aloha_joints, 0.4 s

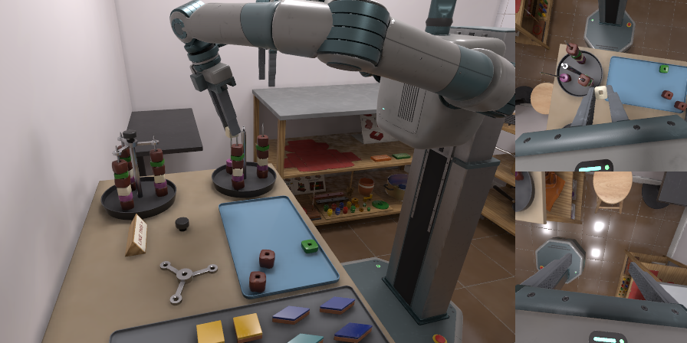R joints -6 114 17 124 -64 85 -142, 408 -444 237, 0 0 -100, 0 -100 0, 128. L joints 108 13 -102 66 -54 98 -111, 636 40 220, -31 -9 -95, -29 96 1, 26. Torso joints 677. Base. Camera 775 837 496, -23 -87 -44, -97 25 1
[1.879, 0.232, -1.776, 1.152, -0.940, 1.702, -1.937, 0.20, -0.105, 1.995, 0.302, 2.165, -1.121, 1.480, -2.480, 1.00, 0.677, 0.000, 0.000, 0.000]

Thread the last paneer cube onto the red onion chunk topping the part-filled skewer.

[1.893, 0.028, -1.764, 1.021, -0.878, 1.658, -1.764, 0.18, -0.105, 1.996, 0.303, 2.165, -1.119, 1.481, -2.481, 1.00, 0.676, 0.000, 0.000, 0.000]
